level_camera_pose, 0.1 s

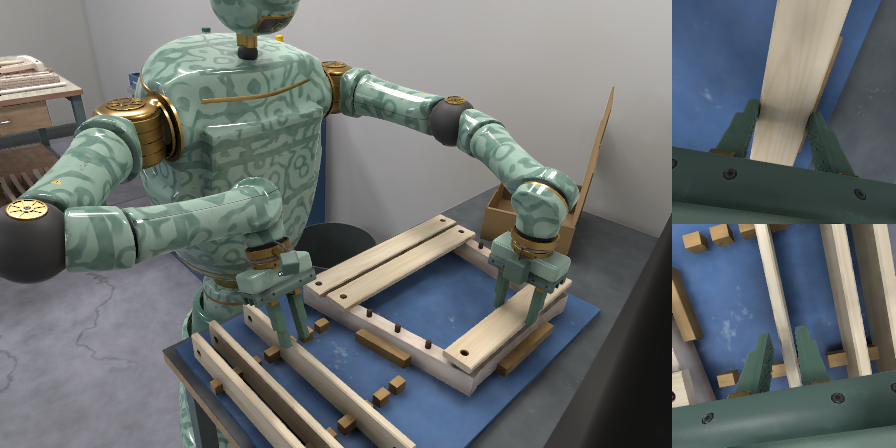R -54 525 575, 27 91 -30, -74 0 -67, 24. L 317 519 642, 0 100 0, 67 0 -74, 49. Base. Camera 605, 1 49 87, 100 -2 0
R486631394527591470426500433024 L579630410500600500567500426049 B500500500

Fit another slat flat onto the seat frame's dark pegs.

R486635394527591470426500433024 L579632410500600500567500426038
